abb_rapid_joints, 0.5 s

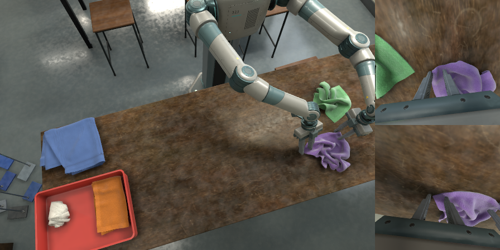R joints 89 -7 -108 50 -101 58 -125, 813 127 20, 43 9 -90, -18 98 1, 44. L joints 81 31 -82 49 -90 84 -79, 786 331 18, 1 -15 -99, 100 -9 2, 34. Torso joints 738. Base. Camera 1034 -522 1238, -40 8 -91, 27 96 -4
T_ROB_R: MoveAbsJ [88.7,-7.5,-108.2,50.5,-101.3,58.1,-124.5], vmax, fine, tool0;
T_ROB_R: g_MoveTo 43.5;
T_ROB_L: MoveAbsJ [81.0,31.4,-82.1,48.5,-89.7,84.0,-78.9], vmax, fine, tool0;
T_ROB_L: g_MoveTo 34.1;
Set_torso [738.1];
Set_base [0.0,0.0,0.0];

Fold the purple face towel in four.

T_ROB_R: MoveAbsJ [88.5,-8.0,-108.5,49.6,-101.4,58.5,-124.3], vmax, fine, tool0;
T_ROB_R: g_MoveTo 25.6;
T_ROB_L: MoveAbsJ [80.9,31.1,-82.1,47.9,-89.4,84.4,-79.2], vmax, fine, tool0;
T_ROB_L: g_MoveTo 26.1;
